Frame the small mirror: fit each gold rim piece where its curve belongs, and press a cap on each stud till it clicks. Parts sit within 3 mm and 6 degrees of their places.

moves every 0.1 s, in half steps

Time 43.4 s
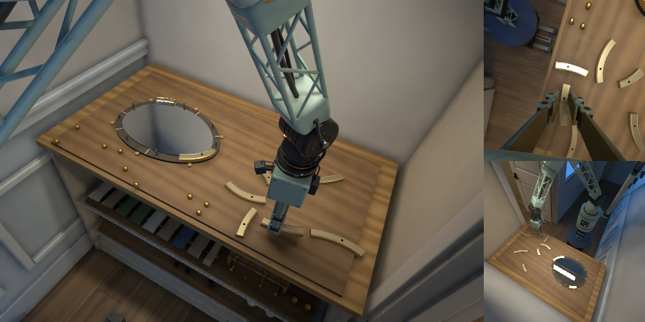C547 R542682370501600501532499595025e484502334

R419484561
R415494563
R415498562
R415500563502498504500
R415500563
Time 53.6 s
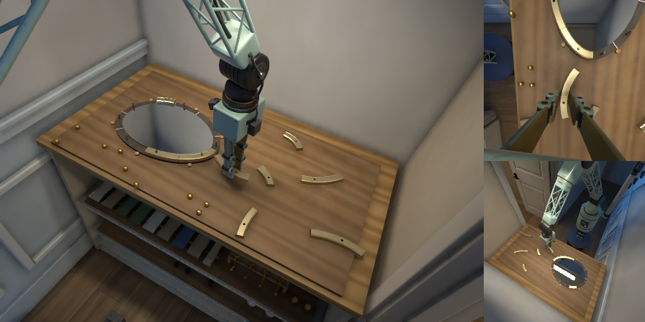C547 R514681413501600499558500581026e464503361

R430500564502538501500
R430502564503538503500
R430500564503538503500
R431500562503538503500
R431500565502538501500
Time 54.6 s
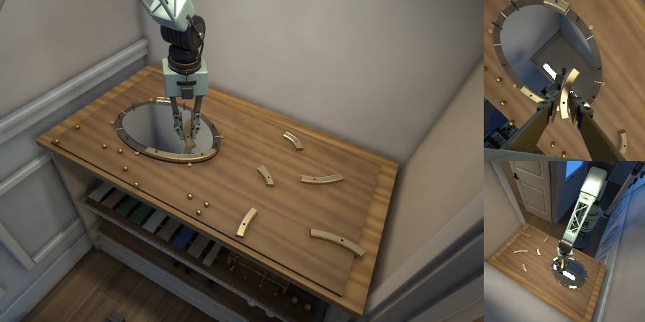C547 R474681451501600499598499518026e440506381

R431502562502538501500
R432500564503536503500
R431500565503536503500
R431500565502538501500
R431500565502538501500
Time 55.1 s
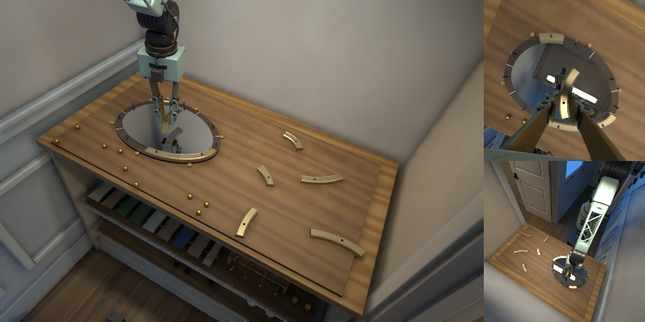C547 R455681468501600498598499481026e428511391

R431500565503538500500
R430500564504538501500
R430502564504536501500
R432500564502536501500
R432500564502538501500
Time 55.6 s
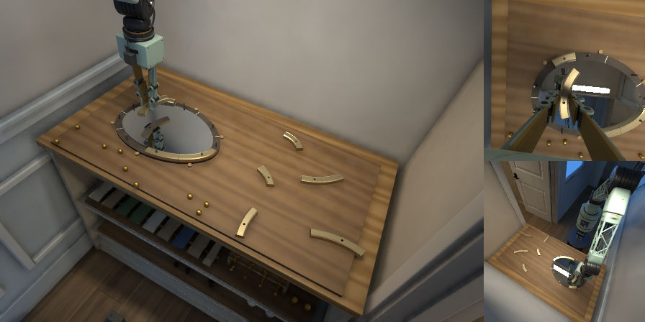C547 R436680486501600498585498448026e416517400

R435504561503536503500
R439508556504532501500
R449510546504528501500
R460516537502522501500
R477518522502512501500
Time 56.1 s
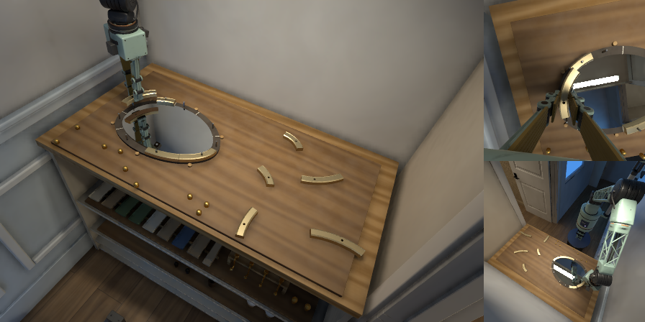C547 R422683499501600498568498427026e407525408

R490516510503506503500
R497510503
hold
hold
hold
hold
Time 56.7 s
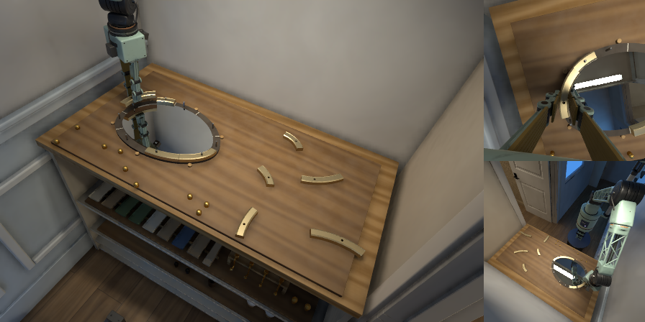C547 R421685499500600500567500426026e407526409

R502504501
R502508501
R500510500
R500508500
R500508500
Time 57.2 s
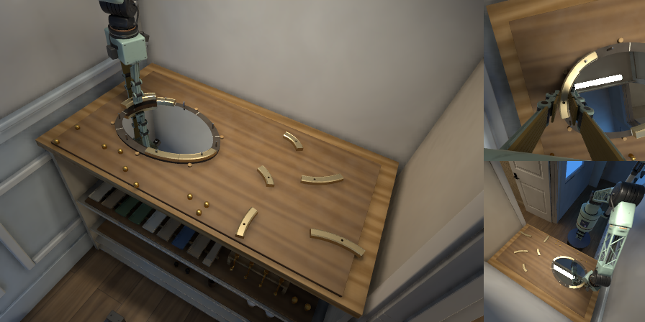C547 R421688500500600500567500426026e407527410

R501510498
R501510498
R500510500
R500510500
R500510500
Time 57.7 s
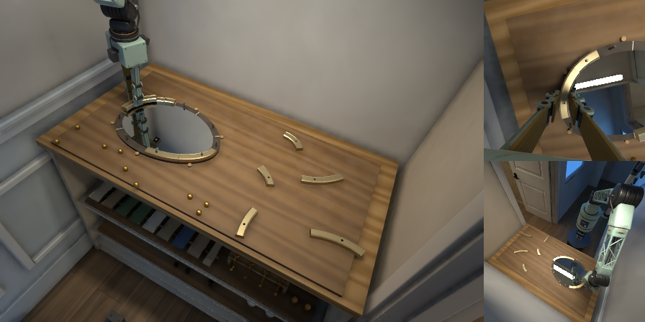C547 R421690500500600500567500426026e407529411

R500510500
R500510500
R500510500
R500510500
hold
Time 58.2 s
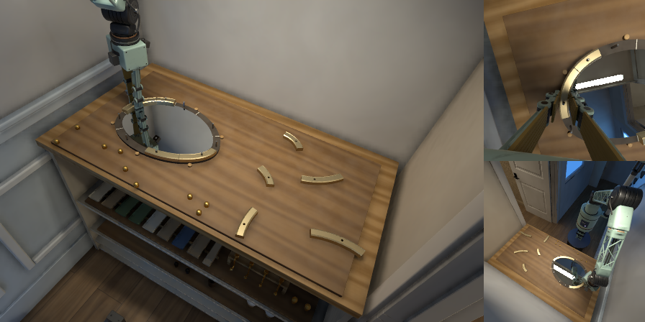C547 R421693500500600500567500426026e407531412

hold
R500502500500500500510
hold
hold
hold
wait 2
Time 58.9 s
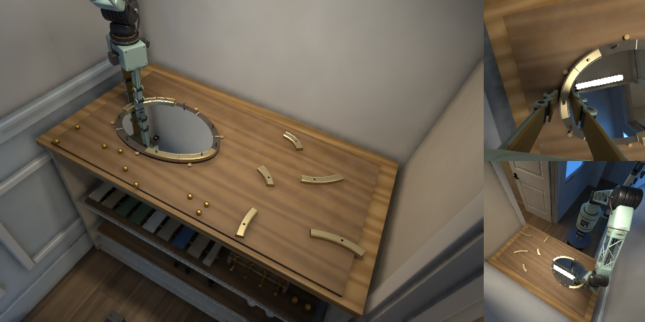C547 R421693500500600500567500426036e407531412

R500488500500500500505
R504474498
R523458488500504500500
R547452477500506500500
R575462465500510500500
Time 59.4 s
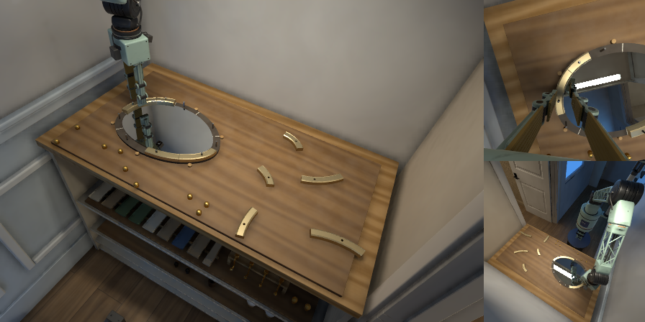C547 R426685497500600500565500424041e410525408

R591480458499512502500
R600496453499512502500
R600496453498512499500
R599498452498512499500
R599502452498512499500
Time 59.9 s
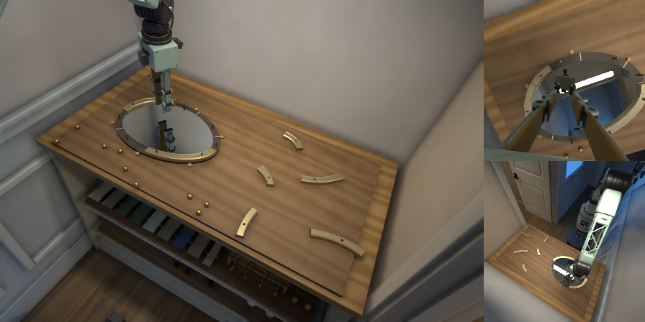C547 R452682485499600501556501417041e426520400

R599500452498512499500
R598500453497512497500
R599500454497512497500
R600500453498512499500
R600500453500512497500
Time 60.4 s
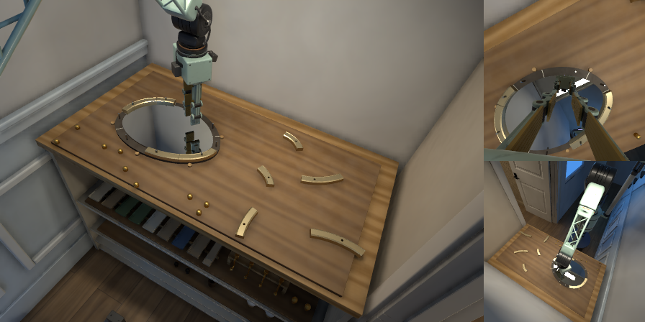C547 R480682472499600500547501411041e442519392

R598500453500512497500
R598500453500512497500
R599500452498512499500
R599500452497512497500
R599500454498512496500
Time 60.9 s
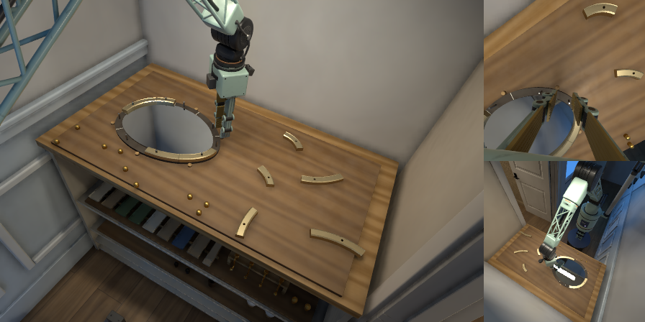C547 R507682459499600500536500407041e458520384

R599500454500512497500
R599502452500512497500
R598502453500512497500
R598500453500512497500
R600500453500512497500
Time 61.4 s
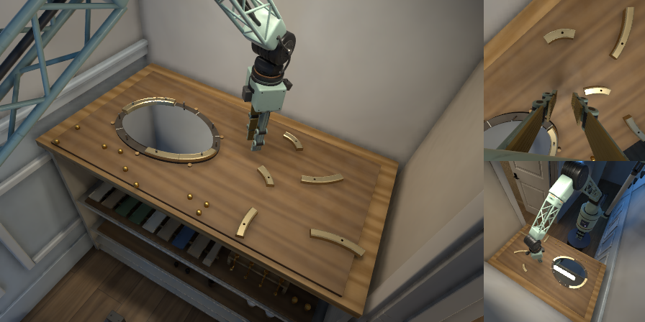C547 R534682446499600500525501403041e474524376

R600500453500512497500
R599500454500512497500
R600500453500512497500
R599502452500514497500
R598504453500512497500
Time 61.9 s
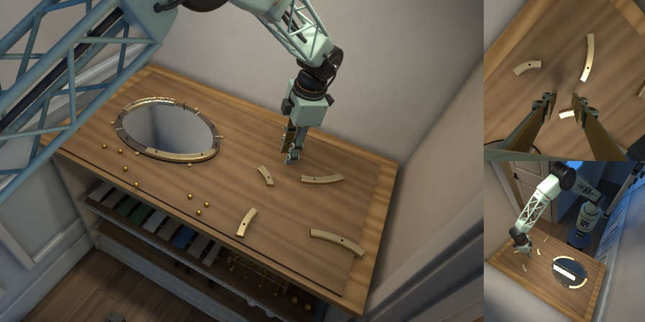C547 R561682433499600500513500401041e489532368

R592508457500512497500
R585512459498510496500
R569520469498508496500
R549524478500506497500
R529524487500504497500
